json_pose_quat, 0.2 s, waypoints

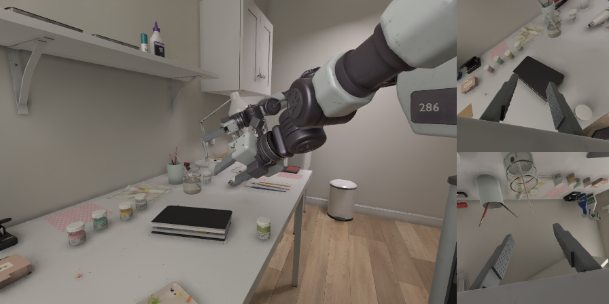R 477 -638 230, 89 -16 -43, 18 98 0, 75. L 502 -255 182, 40 -73 -55, -86 -8 -51, 54. Camera 663 257 339, -30 -94 -18, -95 31 0
{"right": {"position": [0.477, -0.638, 0.230], "rotation": [0.534, 0.077, 0.841, -0.048], "gripper": 0.075}, "left": {"position": [0.502, -0.255, 0.182], "rotation": [0.097, 0.573, -0.670, 0.463], "gripper": 0.054}}

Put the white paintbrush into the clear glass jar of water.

{"done": true}
